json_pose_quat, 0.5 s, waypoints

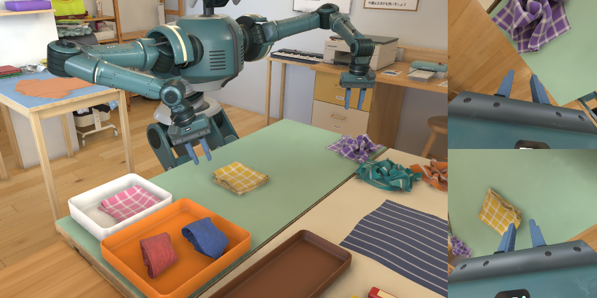R 308 -315 78, 24 24 -94, -68 -65 -34, 28. L 468 295 119, -1 0 -100, -77 -63 1, 35. Base. Camera 1028 -982 565, -62 66 -42, 73 69 -1
{"right": {"position": [0.308, -0.315, 0.078], "rotation": [0.160, -0.907, 0.384, -0.064], "gripper": 0.028}, "left": {"position": [0.468, 0.295, 0.119], "rotation": [0.004, 0.904, -0.428, -0.002], "gripper": 0.035}, "base": [0.000, 0.000, 0.000]}

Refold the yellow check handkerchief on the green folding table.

{"right": {"position": [0.307, -0.453, 0.116], "rotation": [0.035, -0.921, 0.388, 0.021]}}
